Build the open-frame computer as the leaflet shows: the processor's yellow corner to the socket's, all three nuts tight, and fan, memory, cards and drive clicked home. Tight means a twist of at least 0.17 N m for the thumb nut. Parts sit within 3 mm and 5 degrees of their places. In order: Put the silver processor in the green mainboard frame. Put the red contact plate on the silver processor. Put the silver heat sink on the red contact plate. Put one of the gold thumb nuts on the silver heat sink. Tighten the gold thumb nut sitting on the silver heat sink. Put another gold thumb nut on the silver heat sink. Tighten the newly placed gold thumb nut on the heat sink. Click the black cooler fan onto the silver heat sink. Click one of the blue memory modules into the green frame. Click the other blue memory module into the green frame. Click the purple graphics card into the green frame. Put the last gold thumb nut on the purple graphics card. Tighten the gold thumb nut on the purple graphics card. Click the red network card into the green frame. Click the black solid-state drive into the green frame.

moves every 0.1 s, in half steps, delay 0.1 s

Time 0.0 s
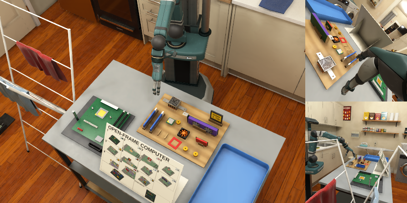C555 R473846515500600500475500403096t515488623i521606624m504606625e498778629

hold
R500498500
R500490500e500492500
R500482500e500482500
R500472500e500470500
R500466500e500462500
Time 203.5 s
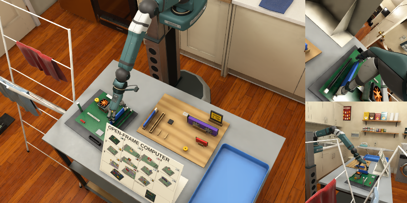C555 R414868486498600498445497416096t516487623i522601626m505597624e466762570

R504530504t500517504i499490502m499499502
R504514504t500515504i499492501
R504500502t500514503
R502488500
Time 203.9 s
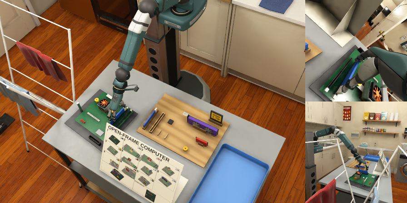C555 R415867486499600499445498416085t516495625i521592627m505600625e466761571

R502486500500500500500t500505501i500503500m500498501
Rt499493498i501509499m500503500
R502498500
hold
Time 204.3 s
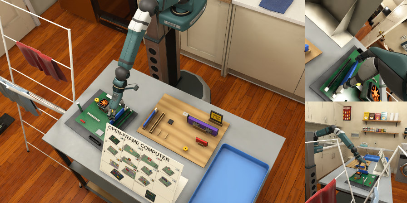C555 R415865486499600499445498416089t515495625i521600626m504599626e467759571

hold
Rt500499500
R504492504
R514478508
R532474517502498498500
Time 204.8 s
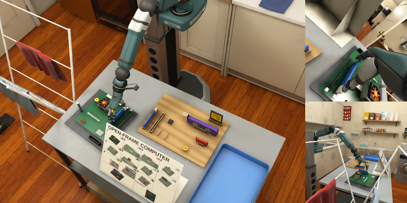C555 R415864487499600499445499416093t515492624i521601626m504600626e467757572

R553484531502496498500
R567496540504494498500
R571502546504494498500
R567500542504496496500
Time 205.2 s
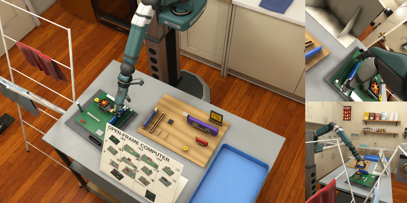C555 R426862493500600501448500415093t515493624i521601626m504600626e473747575

R555500537502496496500
R537500523502498498500
hold
R504502502
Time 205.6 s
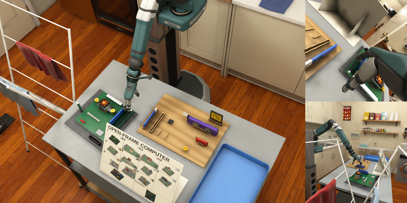C555 R436862500501600502450502414093t515493624i521601626m504600626e476743577

hold
hold
B504500500
B517500500
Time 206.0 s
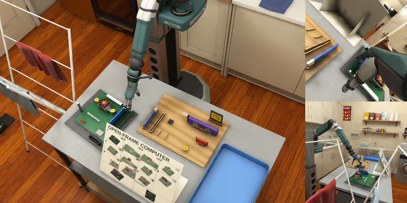C555 R436862500502600502450502414093t515493624i521601626m504600626e476743576

B533500500
R506500496 B547500501
B551500501
B547500501
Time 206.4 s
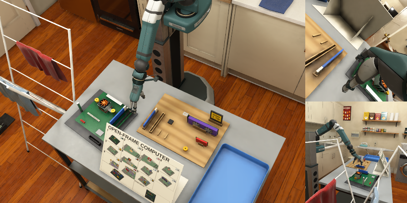C555 R451862490501600502450503413093t515493624i521601626m504600626e490743567

B534500501
B517500501
hold
hold
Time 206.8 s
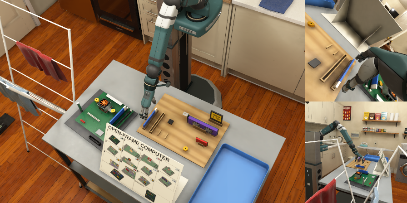C555 R459862485501600502450503413093t515493624i521601626m504600626e498743562

hold
hold
hold
hold
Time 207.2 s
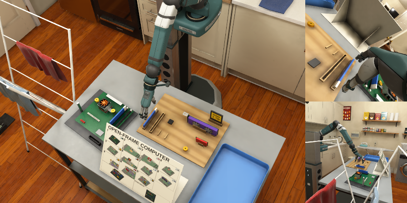C555 R458862485501600502450503413093t515493624i521601626m504600626e498743562

R506514498500498500500t500495498i500505498m500506499
R512526496t500486494i500517491m500518492
R514532496502498500500t501478489i500530481m500526485
R510526498500498500500t501476484i500522485m500519487
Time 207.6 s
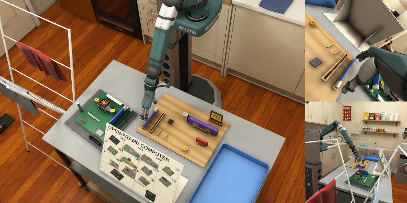C555 R460865485502600502451503413096t515484621i521612621m504612621e497745560

R506516500500498500500t497485488i500512490m500513490
R504506500t500494493
Rt500498497
R500500500
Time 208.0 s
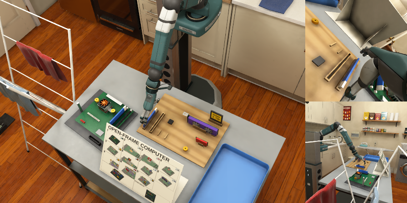C555 R461868485502600503452503412096t515464607i522629608m504630609e497747559

R500502500
R500514500
R500526498
R500532498
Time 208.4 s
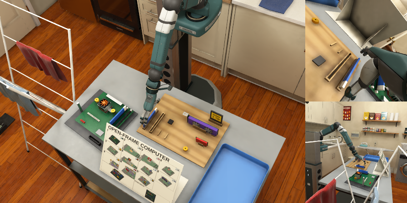C555 R461871485502600503452503412096t515464606i522630607m504630608e497748558

R500528498
R500524500
R500522500
R500516502
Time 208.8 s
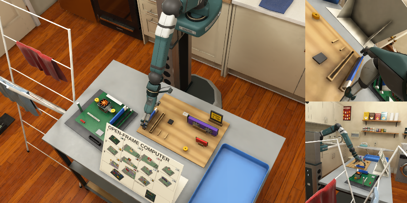C555 R461876484502600503452503412096t515464606i522630607m504631608e496752557

R502508502
hold
Rt500504504i500494505
Rt500512510i500488510
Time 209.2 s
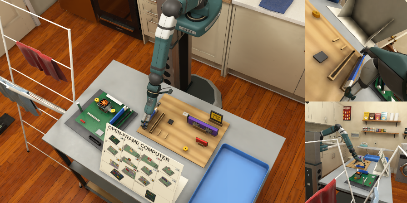C555 R461877484502600503452503412096t515466609i521626610m504631607e496753556

Ri500488510
Rt500510507i500487509
Rt500506503i500486508
Rt500504502i500486507
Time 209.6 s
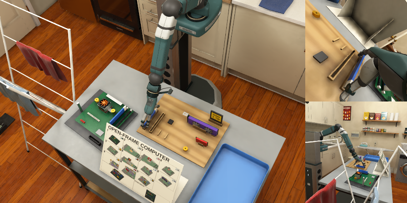C555 R461877484502600503452503412096t515477617i521612621m504631607e496753556

Rt500503502i500487505
Rt500503502i500493502
Rt500504502i500495500
Rt500506503
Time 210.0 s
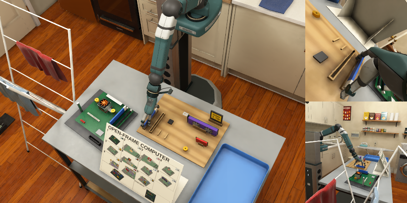C555 R461877484502600503452503412096t515482620i521599626m504631607e496753556

Rt500506504
Rt500502501i500499500
Rt500497498i500497501m500497502
Rt500502499i500494501m500496502
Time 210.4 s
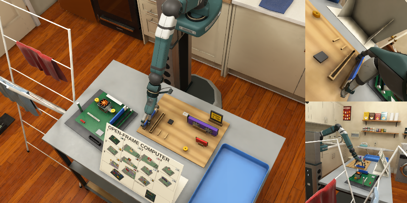C555 R461877484502600503452503412096t515483620i521596626m504631608e496753556

Rt500503500
Rt500505501i500494500m500494504
Rt500504501
hold
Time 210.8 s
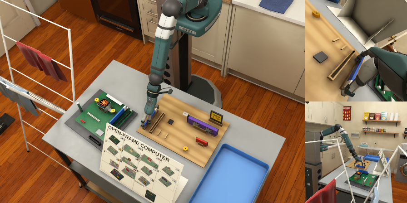C555 R461877484501600502452503412096t515486621i521589626m504630609e496753556

Rt500504501i500498500m500494503
Rm500493504
Ri500498500
R500498500t500503501m500492504
R500484500
R500468500
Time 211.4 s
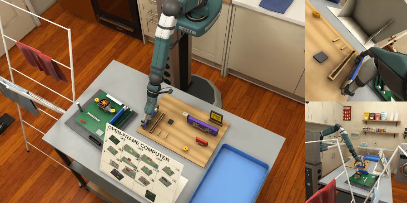C555 R461876484501600502452503412096t515487621i521587626m504630609e496752557

R500458500
R498458500
R498474500
hold
